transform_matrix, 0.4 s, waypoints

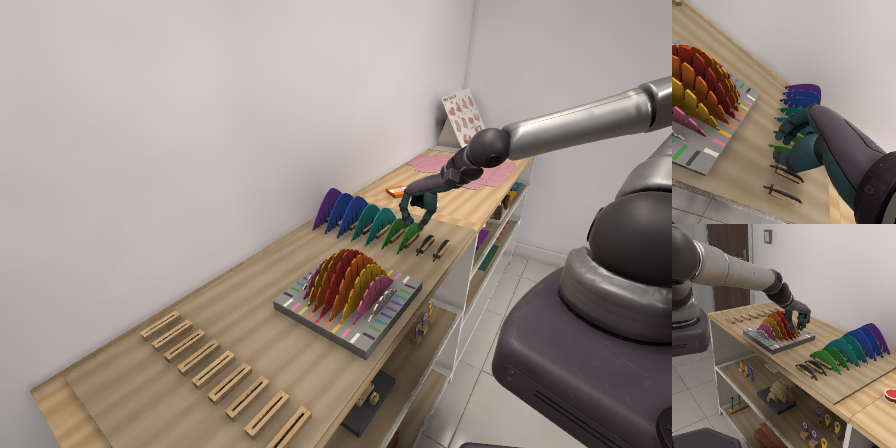R 466 -66 139, 9 4 -100, 97 24 10, 14, tips 15 33 125, 24 61 126, 6 61 125, -10 40 66, -22 40 58. Base. Camera 14 503 524, 71 -52 -48, -61 -79 -5
matrix: -0.245 0.965 0.092 0.466 0.969 0.243 0.037 -0.066 0.013 0.099 -0.995 0.139; gripper: 0.014; thumb: 0.015 0.033 0.125; index: 0.024 0.061 0.126; middle: 0.006 0.061 0.125; ring: -0.010 0.040 0.066; little: -0.022 0.040 0.058
base: 0.000 0.000 0.000

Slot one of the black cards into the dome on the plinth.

matrix: -0.258 0.964 0.064 0.460 0.966 0.257 0.025 -0.188 0.008 0.068 -0.998 0.078; gripper: 0.013; index: 0.024 0.062 0.126; ring: -0.010 0.040 0.065; little: -0.021 0.039 0.059
